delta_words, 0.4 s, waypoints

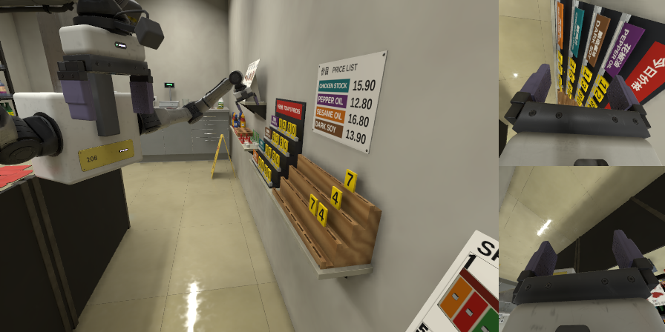R -205 33 374, 0 100 0, -38 0 -93, 94. L 0 102 1397, 42 91 7, 89 -43 16, 94. Base. Camera 454, 1 31 95, 100 -2 0

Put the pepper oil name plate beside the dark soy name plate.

done
